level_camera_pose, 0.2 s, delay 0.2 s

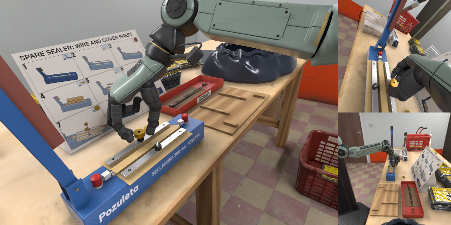R -91 256 393, 0 100 1, -97 0 -22, 27, tips 19 33 149, 31 79 150, 8 79 150, -13 48 80. Base. Camera 352, -4 48 88, 100 9 0
R477564348500600501403500478027t500500500i500500500m500500500r500500500 B500500500

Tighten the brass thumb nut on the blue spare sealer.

R477564348500600500430500429027m500499500r500500499
